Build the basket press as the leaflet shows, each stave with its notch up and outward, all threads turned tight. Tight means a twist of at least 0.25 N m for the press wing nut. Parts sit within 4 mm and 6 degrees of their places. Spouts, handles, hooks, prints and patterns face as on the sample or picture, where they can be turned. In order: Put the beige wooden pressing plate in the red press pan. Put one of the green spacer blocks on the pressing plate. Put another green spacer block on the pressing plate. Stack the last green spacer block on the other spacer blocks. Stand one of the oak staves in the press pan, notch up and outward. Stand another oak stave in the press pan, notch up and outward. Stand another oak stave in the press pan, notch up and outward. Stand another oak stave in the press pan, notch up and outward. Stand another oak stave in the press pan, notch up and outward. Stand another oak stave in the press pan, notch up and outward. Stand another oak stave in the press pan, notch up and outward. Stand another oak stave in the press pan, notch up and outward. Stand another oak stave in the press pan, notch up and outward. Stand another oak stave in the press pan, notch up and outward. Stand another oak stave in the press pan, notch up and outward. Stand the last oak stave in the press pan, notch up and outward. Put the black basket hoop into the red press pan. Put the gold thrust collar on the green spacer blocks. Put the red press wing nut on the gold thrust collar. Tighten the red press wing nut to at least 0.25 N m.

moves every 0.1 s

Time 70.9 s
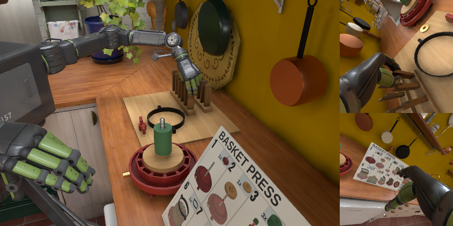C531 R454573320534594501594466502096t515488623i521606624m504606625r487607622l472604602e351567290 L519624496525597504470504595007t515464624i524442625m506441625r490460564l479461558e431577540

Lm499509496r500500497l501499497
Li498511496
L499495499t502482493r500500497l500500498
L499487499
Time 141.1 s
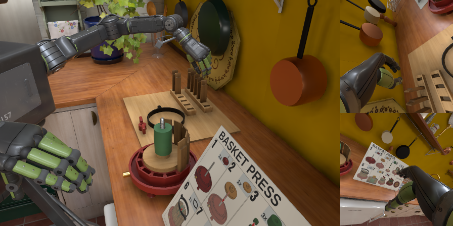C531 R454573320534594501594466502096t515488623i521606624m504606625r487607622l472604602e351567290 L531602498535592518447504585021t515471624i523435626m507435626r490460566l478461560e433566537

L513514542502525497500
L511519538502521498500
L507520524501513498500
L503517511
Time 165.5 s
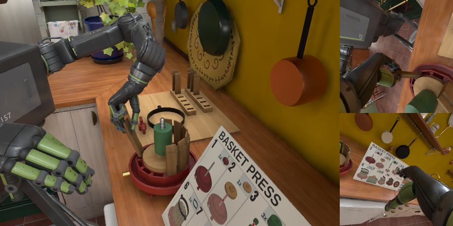C531 R454574319534594501594466502096t515488623i521606624m504606625r487607622l472604602e351567290 L467610408512589456596478482006t515465624i525444625m507442625r490457556l478458551e464557492

L506500500502500506500
L507501500501500507500
L507502500501500507500
L507502501502500507500
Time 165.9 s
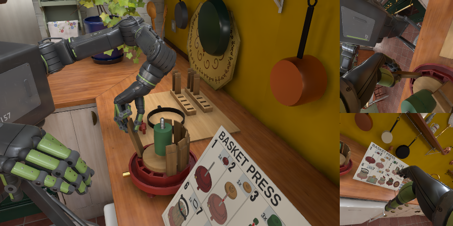C531 R454574319534594501594466502096t515488623i521606624m504606625r487607622l472604602e351567290 L469609407504590457597487481006t514465624i525444625m507442625r490457556l478458551e465559489

L497500502500500497500
Lt506479492i497510496m498510495
L497500502499500497500
hold
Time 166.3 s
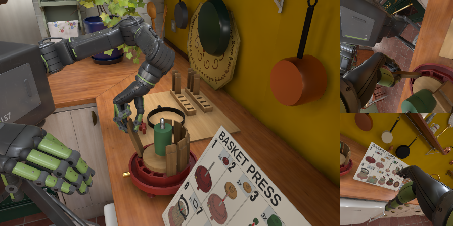C531 R454574319534594501594466502096t515488623i521606624m504606625r487607622l472604602e351567290 L469609407505590457597486481006t514465624i524444625m506442625r490457556l478458551e465559489

hold
hold
L499498502
L499496502
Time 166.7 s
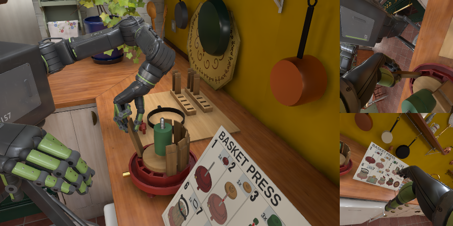C531 R454574319534594501594466502096t515488623i521606624m504606625r487607622l472604602e351567290 L469609408505590457597486481006t515465624i524444625m506442625r490457556l478458551e465559489

L499494501
L498494501500499500500
L494496499502497497500
L490498497504494494500
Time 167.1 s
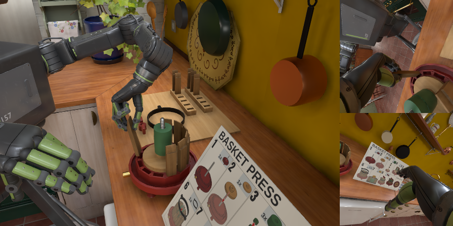C531 R454574319534594501594466502096t515488623i521606624m504606625r487607622l472604602e351567290 L469607407507591458597485483006t516465624i524443625m506443625r490457556l478458551e464557489

L487499495505493492500e496484496
L488499495504494492500
L492498498503496495500
hold
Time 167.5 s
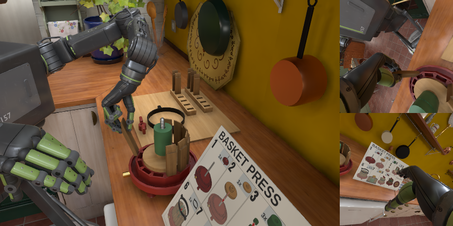C531 R454574319534594501594466502096t515488623i521606624m504606625r487607622l472604602e351567290 L465607405520592466596476490006t516465624i524443625m506443625r490457556l478458551e463552488

hold
hold
L500500501t503479493
L500501501501503497500
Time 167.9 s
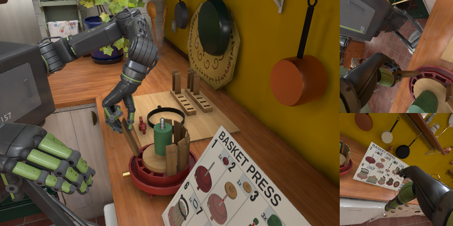C531 R454574319534594501594466502096t515488623i521606624m504606625r487607622l472604602e351567290 L465608405520592466596475490006t516465624i524443625m506443625r490457556l478458551e463552488

L501502500502505495500
L502503500503506494500
L502503500503505495500t503479492m500508497
L501503501
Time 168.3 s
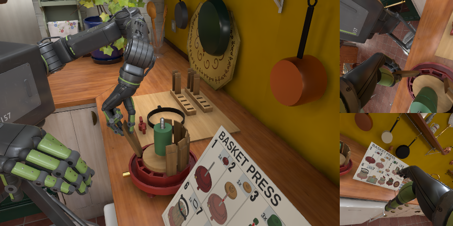C531 R454574319534594501594466502096t515488623i521606624m504606625r487607622l472604602e351567290 L466609405524592469593469481006t515465625i524443625m506443625r490457556l478458551e463551484

L499502501499501499500
L499501501496501500500
L499499503495501501500
L500499506494502502500
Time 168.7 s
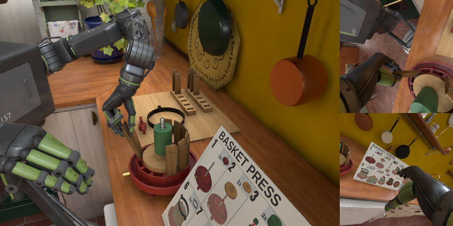C531 R454574319534594501594466502096t515488623i521606624m504606625r487607622l472604602e351567290 L466610405523590463593469481006t515465625i524443625m506443625r490457556l478458551e463552486

L501500507494502501500
L501500508494502501500
L500500508494502501500e498503513
L498499506497501502500e499502508
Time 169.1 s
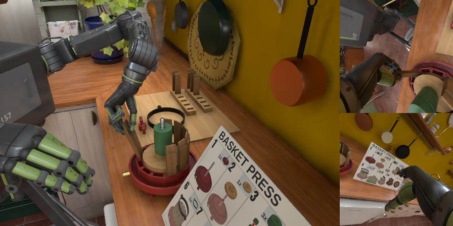C531 R454574319534594501594466502096t515488623i521606624m504606625r487607622l472604602e351567290 L466610407521587455593468482006t515465625i524443625m506443625r490457556l478458551e463555493

L498499504499500503500e500502502
L500499502501500505500
L504499501501500506500
L506499500501500506500
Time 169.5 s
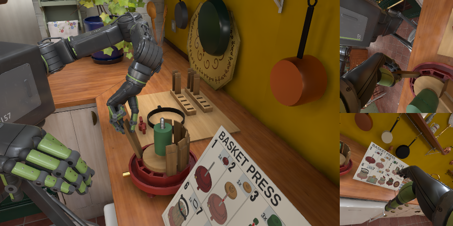C531 R454574319534594501594466502096t515488623i521606624m504606625r487607622l472604602e351567290 L467610407514588455595475481006t515465625i524443625m506443626r490457556l478458551e463556492

L506499500502500507500
L506499500502500507500
L506499500501500506500
L505500500501500506500
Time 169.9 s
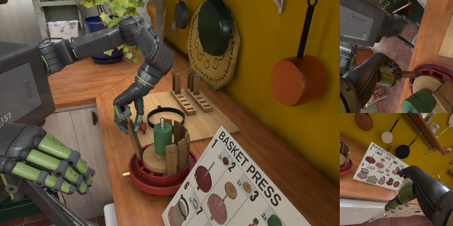C531 R454574319534594501594466502096t515488623i521606624m504606625r487607622l472604602e351567290 L470610407505590457597485481006t515465625i524443625m506443626r490457556l478458551e465558489

L506500501501500506500
L506501501501500506500
L505501500501500505500
L505501500501500505500
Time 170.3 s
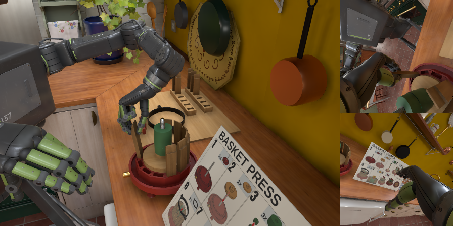C531 R454574319534594501594466502096t515488623i521606624m504606625r487607622l472604602e351567290 L472611407498591458598493481006t515465625i524443625m506443626r490457556l478458551e466561486

L505502500501500505500
L505502501501500504500
L504503501501500503500t502479492m500509495
L503504501501499502500
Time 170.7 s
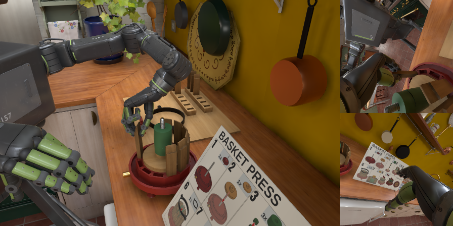C531 R454574319534594501594466502096t515488623i521606624m504606625r487607622l472604602e351567290 L474612406492591460598500481006t515465625i524443625m506443625r490457556l478458551e467563483

L501504501
L500504502e501501497
L500505502e501501497
L500505501e501502497
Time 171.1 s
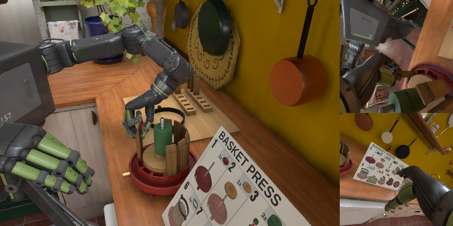C531 R454574319534594501594466502096t515488623i521606624m504606625r487607622l472604602e351567290 L474614407492591460598501481006t515465625i524443625m507443625r490457556l478458551e467564482

L499505501500500500500e501502497
L499503502
L499501502
hold
hold
